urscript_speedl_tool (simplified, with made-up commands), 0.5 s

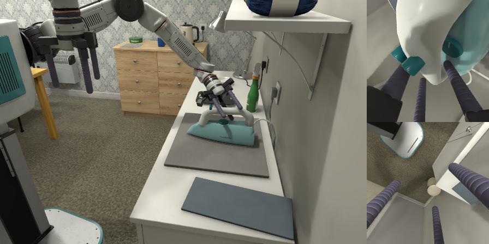R -284 227 655, 0 100 0, 38 0 93, 116. L 190 434 877, 42 50 -75, 16 78 61, 67. Camera 575, 0 47 88, 100 0 0

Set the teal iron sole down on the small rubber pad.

right: speedl(in_tool([0.000, 0.000, 0.000, 0.00, 0.00, 0.00]), a=5)
right: rq_move(0)
left: speedl(in_tool([0.000, -0.001, 0.002, 0.01, -0.01, 0.00]), a=5)
left: rq_move(179)
